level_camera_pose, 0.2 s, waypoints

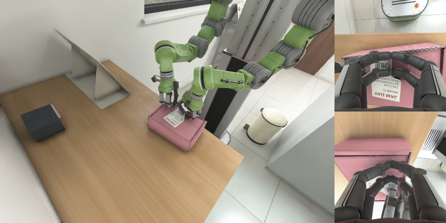R 73 524 553, 20 97 -15, 55 2 83, 0, tips 18 -4 144, 18 5 144, -18 5 146, -18 -4 146. L 156 533 521, -3 97 26, 69 20 -69, 0, tips 19 8 130, 18 -6 130, -18 -5 130, -18 8 131. Base. Camera 619, 8 72 69, 99 -11 0
R518631388520597485555502583000t500500500i500500500m500500500r500500500 L539633380497597526569520431000t500500500i500500500m500500500r500500500 B500500500

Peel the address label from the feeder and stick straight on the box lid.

R519634389521597486555500583000t501529480i500458467m500456463r500545462 L539634380495597523569520430000t500498499i500503498m500502499r500496498
